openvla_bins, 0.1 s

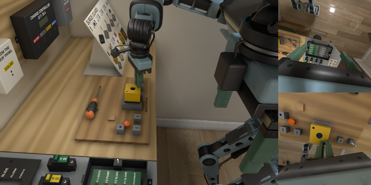R -2 -36 809, -2 78 62, -37 -58 72, 8. L 137 51 307, -2 79 62, -1 62 -79, 110. Base. Camera 578, 2 -79 -62

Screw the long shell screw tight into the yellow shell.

128 128 128 127 163 156 0 128 128 128 128 128 128 255 128 128 128
